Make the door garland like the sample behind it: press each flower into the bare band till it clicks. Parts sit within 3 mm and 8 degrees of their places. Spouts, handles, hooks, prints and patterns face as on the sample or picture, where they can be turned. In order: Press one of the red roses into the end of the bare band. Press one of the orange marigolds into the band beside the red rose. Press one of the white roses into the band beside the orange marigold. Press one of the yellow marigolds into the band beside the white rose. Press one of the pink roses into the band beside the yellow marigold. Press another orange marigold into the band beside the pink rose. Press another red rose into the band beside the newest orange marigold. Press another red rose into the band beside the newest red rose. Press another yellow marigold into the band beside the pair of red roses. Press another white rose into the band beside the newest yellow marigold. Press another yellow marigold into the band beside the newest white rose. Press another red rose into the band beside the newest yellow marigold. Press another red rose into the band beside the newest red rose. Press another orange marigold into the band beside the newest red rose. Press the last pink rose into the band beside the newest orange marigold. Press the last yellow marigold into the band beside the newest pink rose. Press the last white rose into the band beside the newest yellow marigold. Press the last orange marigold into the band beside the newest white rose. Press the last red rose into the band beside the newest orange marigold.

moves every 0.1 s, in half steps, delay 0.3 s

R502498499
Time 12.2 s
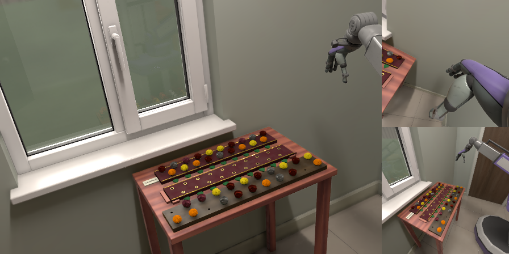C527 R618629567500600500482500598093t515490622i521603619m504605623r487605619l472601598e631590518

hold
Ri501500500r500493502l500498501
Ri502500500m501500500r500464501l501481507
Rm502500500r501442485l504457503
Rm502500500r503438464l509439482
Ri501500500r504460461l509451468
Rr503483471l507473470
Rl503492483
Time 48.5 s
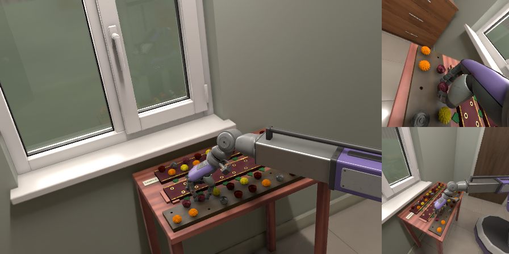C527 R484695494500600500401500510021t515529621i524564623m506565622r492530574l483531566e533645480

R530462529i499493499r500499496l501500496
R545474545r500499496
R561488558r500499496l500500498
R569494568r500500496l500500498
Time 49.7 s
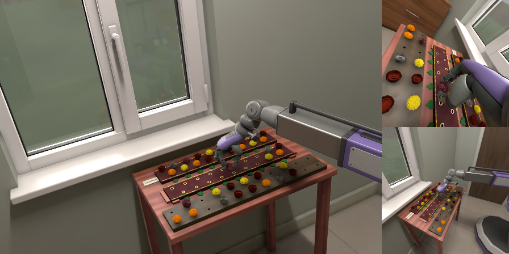C527 R514685526500600500400500510021t514528622i524563623m506565622r492528564l483531556e559637507

R573498573
R572498571
R565502563
R555508554
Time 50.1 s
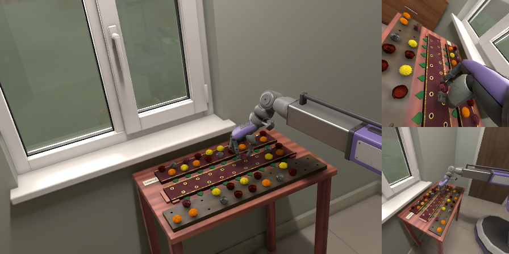C527 R529686541500600500401500510021t514528622i524563623m506565622r492528564l483531556e571637521

R539520536
R525528520
R511524507
R504514500500500500500
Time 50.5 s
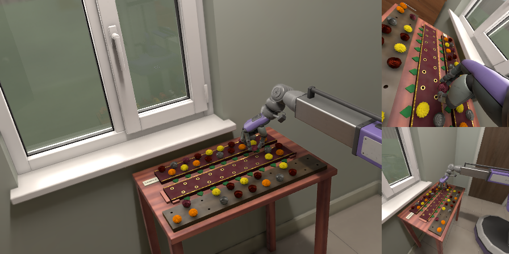C527 R540688552500600500401500510021t514528622i524563623m506565622r492528564l483531556e580639531

R502506499
hold
hold
hold
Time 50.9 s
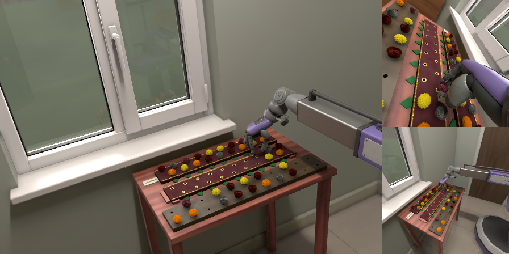C527 R541692553500600500400500510021t514528622i524563623m506565622r492528564l483531556e581642532

R501498497t503519493i498491498m500492497r500501499l501500501
R501500497t503520493i498490498m500491497
R501502497t503521492i498489497m500490496
R501504497t503521493m500490497
R502504499
R502504499
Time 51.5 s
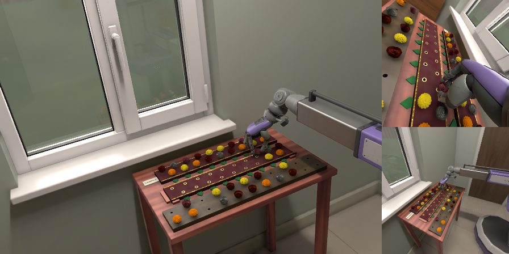C527 R541692553500600500400500510020t515528622i524563623m506564622r492529564l483531556e581643532

R502506499m499490496
R501506497
R502508499
R502508499
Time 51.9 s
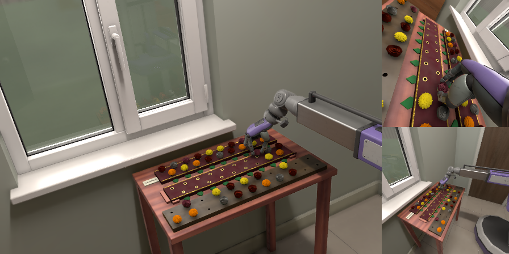C527 R541694553500600500400500510020t515529622i524563623m507565623r492529564l483531556e581644532

R502508499
R502510499t503523491i498487497m500489496
R502512499t504526489i498486496m500487495
Rt504529488i498484496m500486494
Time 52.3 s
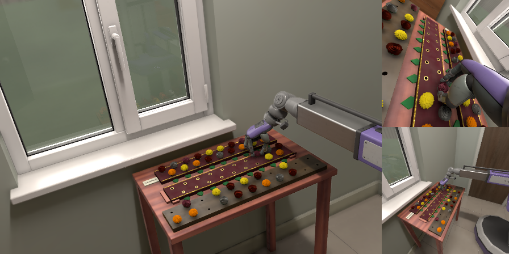C527 R541695553500600500401500510020t515529622i524563623m506564623r492529564l483531556e580646532

Rt504528488m499486494
hold
hold
R502502499t503521492i497489497m500490496
R502498499t501507498i499497499m500497499
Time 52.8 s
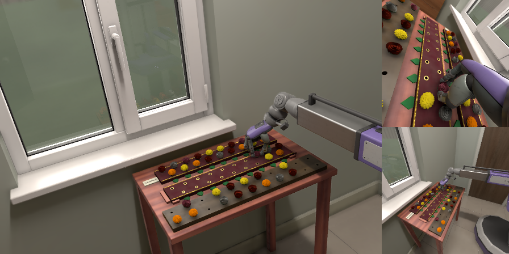C527 R540696553500600500401499510019t515529621i525562623m506564622r492529564l483531556e580646532

R504496499t500499500i500501500m500501500r500500501l500501500
R504494499m500501500r500500501l500500499
R504486499i500501500m500501500r500500499l500499500
R503476497t500499500m500501500r500500499l500499500
R501466491t500498500i500502500m500503500
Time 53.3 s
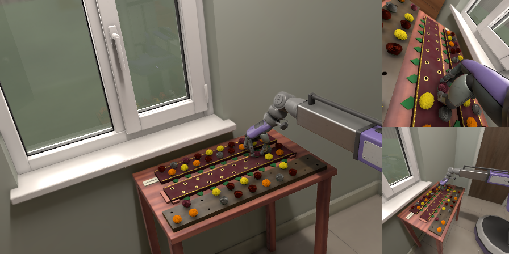C527 R540695553500600500400500510022t515527622i525564623m506565623r492529565l483531556e580645532

R502464482t500494500i500508500m500506500r500500503l500500505
R500470461t500491500i500513500m500509500r500501506
R500478438t500491500i499513500m500510500l500501510
R501486418t500495500i499508499m500506500l500501506
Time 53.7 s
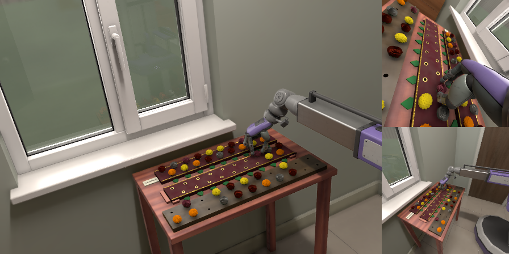C527 R541691552500600500400500510026t515525622i525565623m506568623r492529565l483531556e581641530

R501494406i499502499r499501503l500500506
R500498404r499501503l500500505
R499498402r499501503
R499498402r500501503
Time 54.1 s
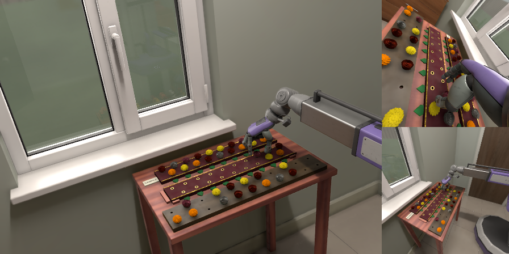C527 R541687539500600500401500510046t515517622i524579623m506578623r492530571l482531564e581639516

R499498402r500501503l501501502
R500500410r500500502
R499502425r500500502l500501502
R500506451
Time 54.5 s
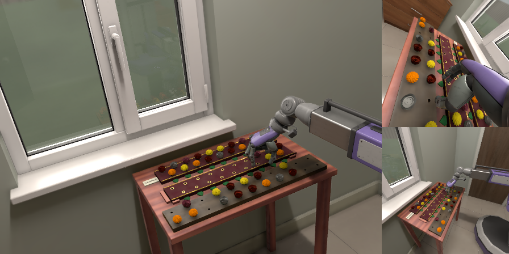C527 R540687519500600500401500510046t515516622i524578623m506578623r492531576l482531568e583639497

R502508471
R502506489l500501501
hold
hold
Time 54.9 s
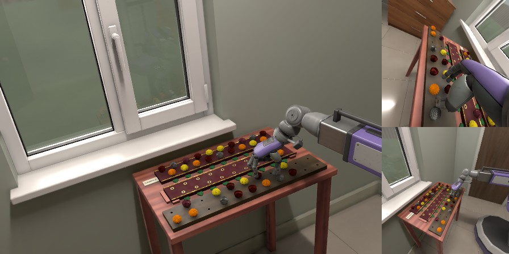C527 R540688506500600500401500510046t515516622i524578623m506578623r492531578l482532570e584640486

R502498499
hold
R502506499t500503500i500496500m500497500
R502518499t500507500i500493500m500493500
R502526499t500510500i500490500m500490500
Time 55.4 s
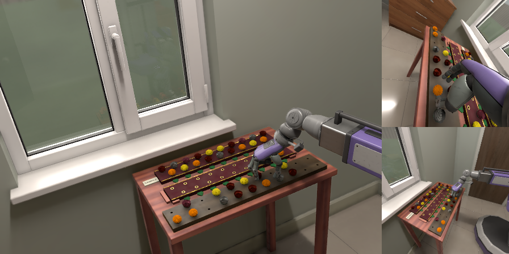C527 R540689505500600500400500510046t515516622i524578623m506578623r492531578l481532571e584640486

R502524499t500511500i500489500m500489500
R502516499t500510500i500490500m500490500
R502508499t500509500i500494500m500495500
Rt500501499i500498499m500499499r500500499
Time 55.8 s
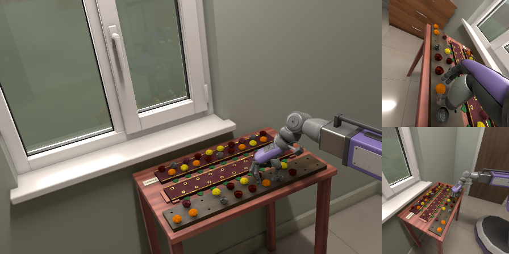C527 R540694505500600500400500510028t515525622i524568623m506568623r492531578l481532571e584644486

Rt501508497i499495499m500496498r500499497l501500498
Rt502514494i498492498m500492496r500499496l502499496
Rt502517494i498491498m500491497r500499496
R502496499t502518495i499491498m500491497r500499496l502499496
R502484499t502517495r500499496l502499496
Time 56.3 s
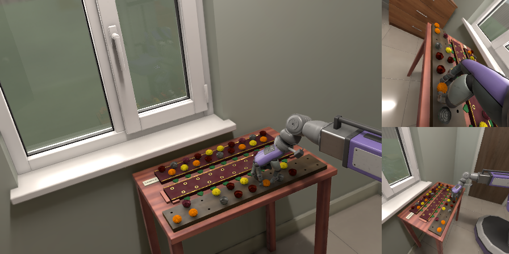C527 R540695505500600500401500510021t515528621i524564623m506565623r492531576l482532569e583645486

R501468504t501514496i499492498m500492497r500499496
R502456510t501511497i499493499m500493498r500499496l501499496
R502458527r500499496l501499496
R501468547r500499496
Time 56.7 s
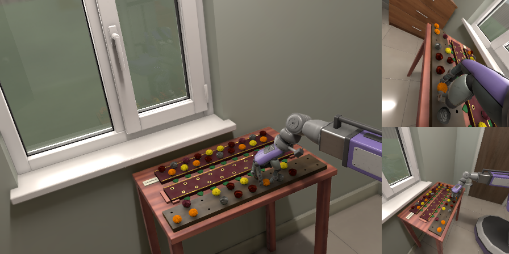C527 R540692505500600500400500510020t515528621i524563623m506565623r492530573l484531564e584643486

R500482566r500499496l500500498
R499490582i498495499r500499496
R502496589t502513496i498494499m499493497r500500496l500501499
R501498592t502515495i498493498m499492497l500501499
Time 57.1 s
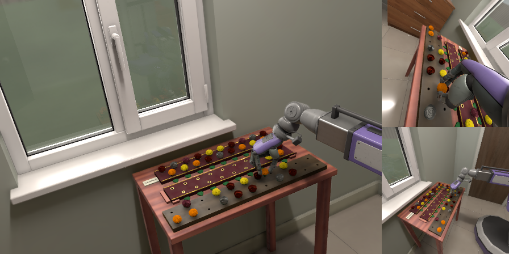C527 R540686514500600500400500510021t515528622i524563623m507564623r492528569l484530559e582637494

R501502587t502517494i499492498m499491496r500500497
R501506575t502518494i499491498l500501499
R502514557r500500497
R501524536
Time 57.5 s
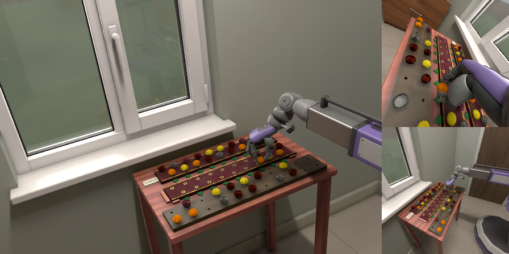C527 R539686532500600500400500510021t515528622i524563623m506564623r492528566l483530557e581637512

R502528516t501514495i499492498m500492497
R502520506t501512497i499494499m500494498
R502510499
hold
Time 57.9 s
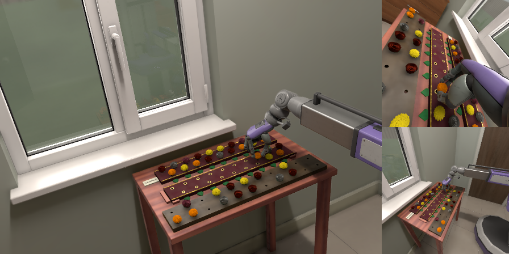C527 R539690541500600500400500510020t515528622i524563623m506564623r492528564l483531556e580641520

hold
hold
Rt501518494i498492498m500491497r499501499l501500501
R501500497t501519493i498491498m500490496
